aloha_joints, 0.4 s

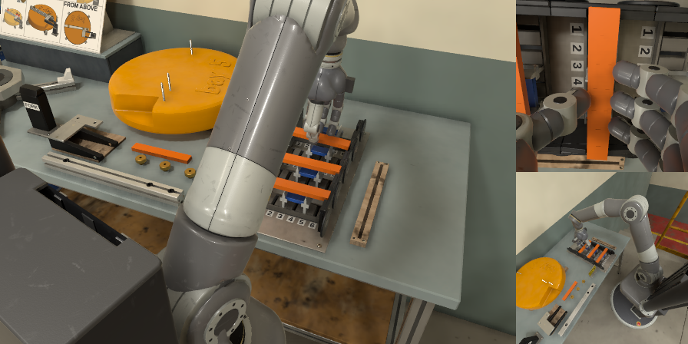R joints 9 27 28 93 -32 75 -14, 608 130 95, -1 4 -100, 97 24 0, 18, tips 0 -23 175, 30 18 178, 0 18 178, -30 18 178. Torso joints 653. Base. Camera -173 -279 672, 62 47 -63, 60 -80 0
[0.155, 0.463, 0.485, 1.620, -0.556, 1.310, -0.239, 0.12, 0.000, -0.023, 0.175, 0.030, 0.018, 0.178, 0.000, 0.018, 0.178, -0.030, 0.018, 0.178, 0.653, 0.000, 0.000, 0.000]

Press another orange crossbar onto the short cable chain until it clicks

[0.158, 0.468, 0.485, 1.627, -0.552, 1.295, -0.238, 0.02, 0.000, -0.001, 0.166, 0.030, 0.006, 0.173, 0.000, 0.006, 0.173, -0.030, 0.006, 0.173, 0.653, 0.000, 0.000, 0.000]
